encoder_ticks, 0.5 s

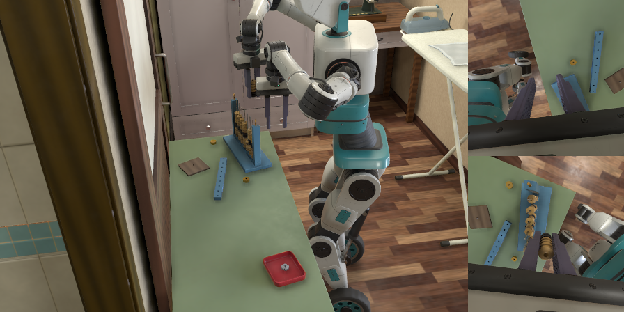R joints 118 11 -99 99 -63 84 -33, 372 13 242, -1 -1 -100, -89 -46 1, 22. L joints 137 72 -109 140 -61 96 -14, 264 262 248, 0 -1 -100, 99 16 0, 43. Torso joints 363. Base. Camera 141 1799 1081, 15 -84 -53, -99 -14 -5
3386,2171,922,3170,1328,2999,1670,22,3604,2872,809,3643,1348,3138,1894,43,363,0,0,2048

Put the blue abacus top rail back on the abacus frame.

3343,2025,916,3010,1307,2989,1659,0,3633,3042,842,3685,1355,3270,1763,43,363,0,0,2048
